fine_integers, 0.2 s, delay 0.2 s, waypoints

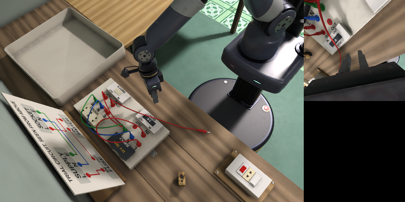R 517 -159 86, 8 24 -97, -45 -86 -25, 23. Camera 827 196 853, -33 -39 -86, -70 71 -6
51660,-15853,8595,-28065,6860,-346,2346

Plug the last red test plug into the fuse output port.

51188,-9795,7896,-26548,9264,3230,2346
